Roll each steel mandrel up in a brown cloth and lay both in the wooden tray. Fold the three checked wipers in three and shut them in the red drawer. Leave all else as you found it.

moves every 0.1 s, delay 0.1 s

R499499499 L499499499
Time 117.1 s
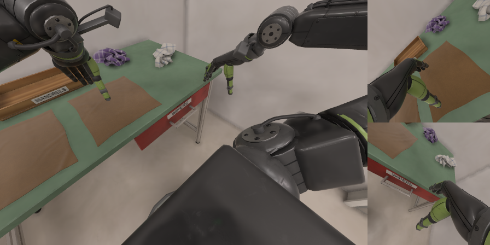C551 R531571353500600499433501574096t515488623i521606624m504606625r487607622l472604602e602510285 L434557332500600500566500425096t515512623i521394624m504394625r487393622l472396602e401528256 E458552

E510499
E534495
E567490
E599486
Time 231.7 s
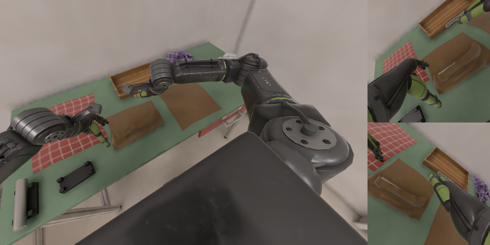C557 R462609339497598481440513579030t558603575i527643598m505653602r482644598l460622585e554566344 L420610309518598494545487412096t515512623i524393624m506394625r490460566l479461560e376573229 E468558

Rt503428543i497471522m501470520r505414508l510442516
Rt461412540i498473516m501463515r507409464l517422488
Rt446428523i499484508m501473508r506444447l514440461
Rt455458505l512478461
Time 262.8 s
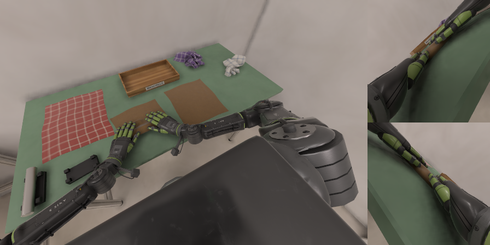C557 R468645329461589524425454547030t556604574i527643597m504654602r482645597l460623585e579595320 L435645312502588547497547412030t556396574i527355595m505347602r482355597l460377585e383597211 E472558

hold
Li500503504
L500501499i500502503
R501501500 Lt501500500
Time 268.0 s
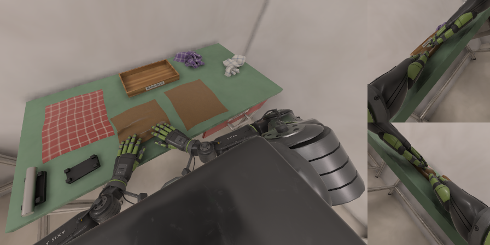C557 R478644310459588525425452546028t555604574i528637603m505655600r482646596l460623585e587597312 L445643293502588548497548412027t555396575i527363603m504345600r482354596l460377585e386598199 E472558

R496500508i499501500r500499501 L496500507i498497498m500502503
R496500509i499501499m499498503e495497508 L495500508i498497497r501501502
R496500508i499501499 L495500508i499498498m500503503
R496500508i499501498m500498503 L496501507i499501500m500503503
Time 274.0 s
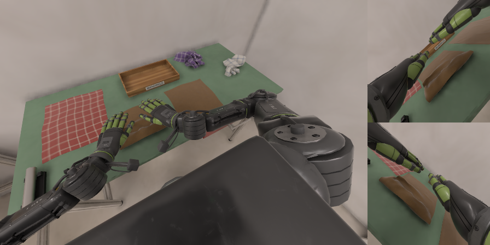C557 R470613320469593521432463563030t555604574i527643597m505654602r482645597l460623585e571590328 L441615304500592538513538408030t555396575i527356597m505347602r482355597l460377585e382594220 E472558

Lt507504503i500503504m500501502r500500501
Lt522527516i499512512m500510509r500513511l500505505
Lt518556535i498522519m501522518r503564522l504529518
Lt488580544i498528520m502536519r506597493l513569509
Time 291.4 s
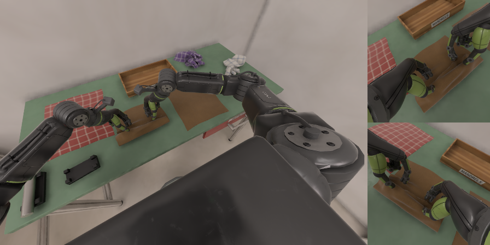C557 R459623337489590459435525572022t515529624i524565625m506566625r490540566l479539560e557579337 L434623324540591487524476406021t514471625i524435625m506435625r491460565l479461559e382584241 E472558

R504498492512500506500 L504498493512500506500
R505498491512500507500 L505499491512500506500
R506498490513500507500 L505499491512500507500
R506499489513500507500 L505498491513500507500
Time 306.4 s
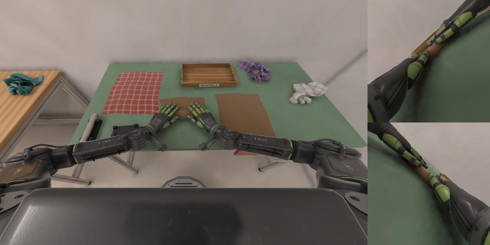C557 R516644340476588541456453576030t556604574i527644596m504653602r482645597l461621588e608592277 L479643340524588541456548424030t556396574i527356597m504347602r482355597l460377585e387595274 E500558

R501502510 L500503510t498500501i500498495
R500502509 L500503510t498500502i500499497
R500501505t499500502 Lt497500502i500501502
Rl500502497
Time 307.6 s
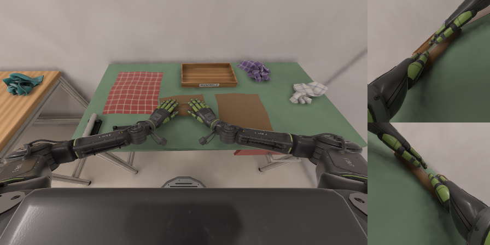C557 R516640344477588541456453577030t555604575i527644596m504653602r482645597l461620588e608589280 L479640344524588541456547424029t554396575i527357597m504347602r482355597l460377585e387592276 E500558

R500482479 L501482479
R500485471 L501486471e492495492
R500491468 L501490468e493497491
R500495470t499500500 L500494470
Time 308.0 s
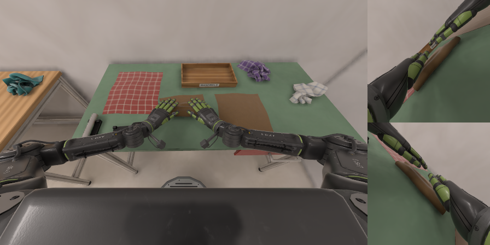C557 R516633336477588541456453577030t556604575i527644596m504653602r482645597l461620588e611587278 L479632337524588541456547424029t556396575i527357597m504347602r482355597l460377585e384590274 E500558

R500497472 L500497472
R499497474 L500498474
R500499476e503501493 L501499476
R500499482e503500496 L501499482
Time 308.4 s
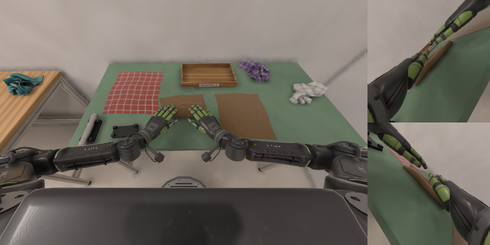C557 R516631324476588541456453577030t555604575i527644596m504653602r482645597l461620588e613588273 L479631325524588541456547424029t556396575i527357597m504347602r482355597l460377585e381590269 E500558

R500499491 L500499491
hold
hold
hold
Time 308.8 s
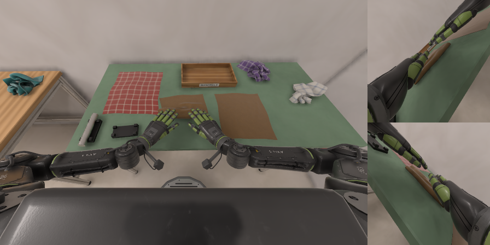C557 R516631320477588541456453577030t555604575i527644596m504653602r482645597l461621588e614588272 L479630320524588541456547424029t556396575i527357597m504347602r482355597l460377585e381591267 E500558

hold
E493500
E470500
E440500
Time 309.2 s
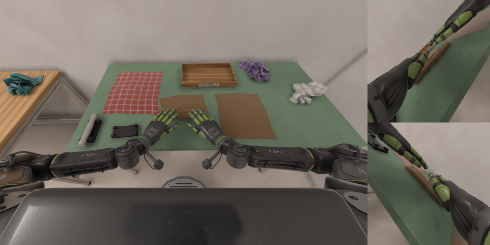C557 R515631320476588540456453576030t555604575i527644596m504653602r482645597l461621588e614588273 L478631320523588541456547423029t556396575i527357597m504347602r482355597l460377585e381591267 E500558

E417500
E413500
E432500
hold
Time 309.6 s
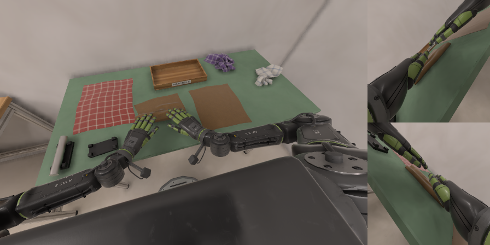C557 R490631321466588532435453560030t555604575i527644596m504653602r482645597l461621588e598588305 L454631311510588546480547414029t556396575i527357597m504347602r482355597l460377585e377591231 E483558

hold
hold
hold
Rl500499501
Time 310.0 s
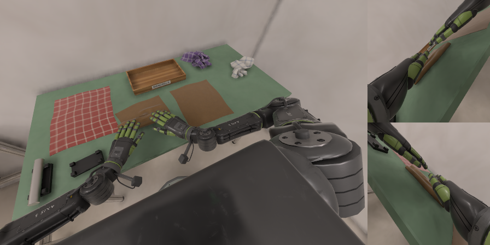C557 R478631319462588527428453551030t555604575i527644596m504653602r482645597l461621588e587588318 L445631304504588547492547412029t556396575i527357597m504347602r482355597l460377585e378591215 E475558

Rl499502497
hold
R498499504 L498499504
R494500513 L494500513
R490500521 L490501520
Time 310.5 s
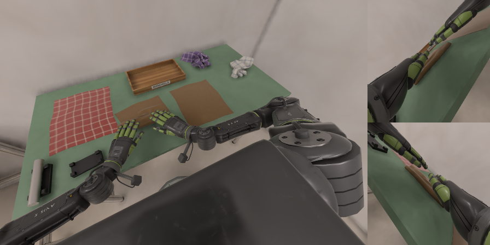C557 R477631321462588527428453551030t555604575i527644596m504653602r482645597l460621588e587588318 L444631306504588547492547412029t556396575i527357597m504347602r482355597l460377585e378591215 E475558

R489501524l500502497 L489501524
R489503525 L489503525e499497515
R489506524 L489505524e499497514
R490508521 L490509520e501501511
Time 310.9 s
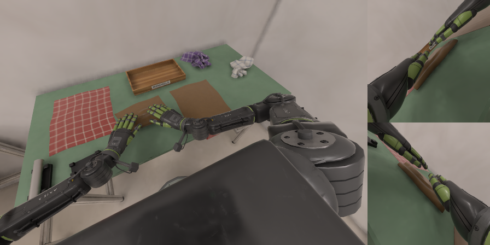C557 R472633331462588527428453551030t555604575i527644596m504653602r482645597l461620588e584587321 L439632316504588547492547412029t556396575i527357597m504347602r482355597l460377585e378590220 E475558

R493512517 L492512516e503504508
R495510511 L494510511
R498504504 L497504505
R500500500500500500500
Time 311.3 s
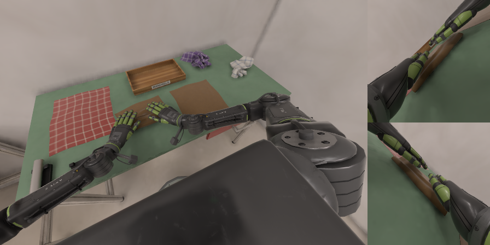C557 R469637338462588527428453551030t555604575i527644596m504653602r482645597l461620588e580588322 L436637322504588547492547412029t556396575i527357597m504347602r482355597l460377585e379591224 E475558

R501499499
hold
R501501499 L500500499
R500503499 L500503499
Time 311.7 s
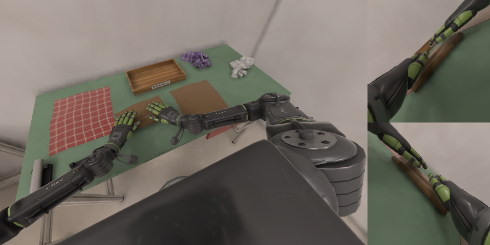C557 R469637338462588527428453551030t555604575i527644596m504653602r482645597l461620588e580588322 L436637323504588547492547412029t556396575i527357597m504347602r482355597l460377585e379591224 E475558

R500504499 L501505499
R500505499 L501505499
R500506499 L501505499
R500507499 L500507499
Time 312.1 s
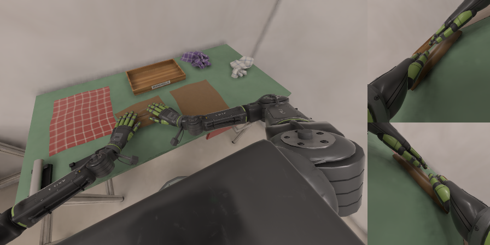C557 R469640338462589526427453551030t555604575i527644596m504653602r482645597l461620588e580589321 L436639323504588547492547412029t556396575i527357597m504347602r482355597l460377585e379592224 E475558

R501507499 L500507500
R501506499 L500506500
R500505500 L501506499
R500505500 L501505499
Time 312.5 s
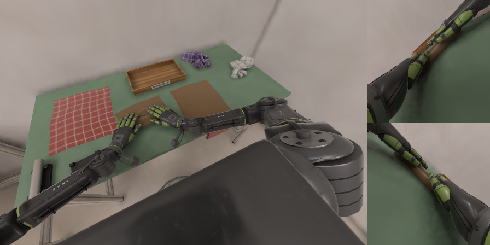C557 R469643338462589526428453551030t555604575i527644596m504653602r482645597l461621588e580591320 L436643323504588547492547412029t556396575i527357597m504347602r482355597l460377585e380594223 E475558

R500503499 L501503499
L500502499
hold
hold
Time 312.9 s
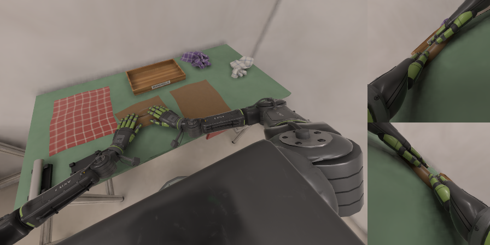C557 R469644338462588527428453551030t555604575i527644596m504653602r482645597l461621588e579592320 L436644323504588547492547412030t556396575i527355595m504347602r482355597l460377585e381595223 E475558

R501501500
Li500502503
R501501499
Ri500499501 Li500503504
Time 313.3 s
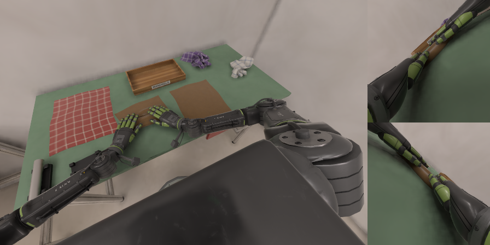C557 R469645338462588527428453551030t555604575i527644596m504653602r482645597l461621588e579592320 L436644323504588547492548412030t556396575i527355595m504347602r482355597l460377585e381595223 E475558

Ri500499502
hold
Ri500498503 Li500504504
R500501499i500497504l500499500
R500503499i500496504e498499502 Li500505504
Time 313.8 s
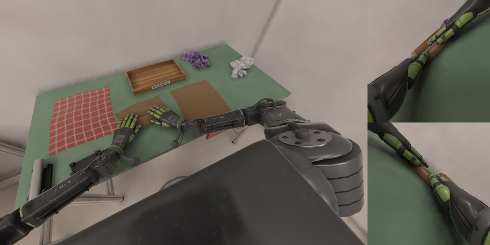C557 R469645338461588527428453551031t555604575i527646595m504653602r482645597l461621588e579592320 L436644323504588548492548412030t556396575i527355595m504347602r482355597l460377585e381595223 E475558

Ri500496505l499503496 Li500504504
hold
R501502499i500496505l499504495
Ri500495506
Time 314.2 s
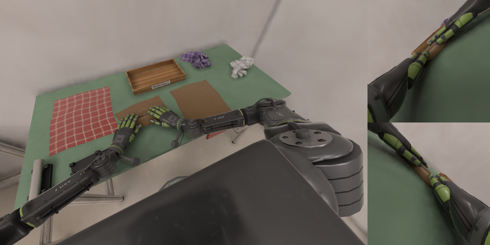C557 R469645338461588527428452551031t555604575i527646594m504653602r482645597l461620589e579592320 L436644323504588547492548412029t556396575i527357597m504347602r482355597l460377585e381595223 E475558

Ri501497504 L500501498i500502503
R502502496i501495505 L501500496
R504502493 L502500493
R505502492i500494506 L503500492
